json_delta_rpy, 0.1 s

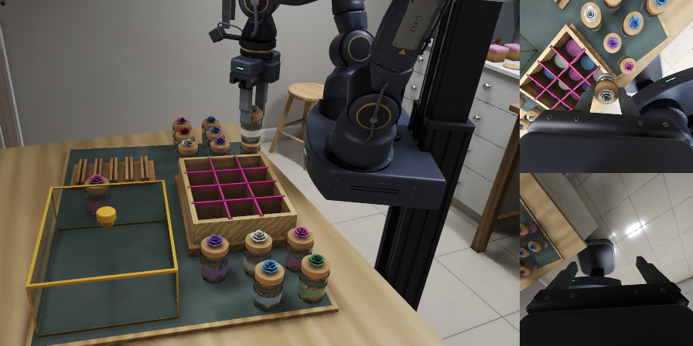R 414 -164 1124, 0 0 -100, 0 -100 0, 110. L 310 274 1030, 0 -1 -100, -46 -89 1, 44. Base. Camera 266 1158 1384, 2 -87 -48, -100 -6 7

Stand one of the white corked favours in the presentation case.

{"left": {"position": {"x": -1.4, "y": 3.9, "z": -6.1}, "grip": 0.31}}
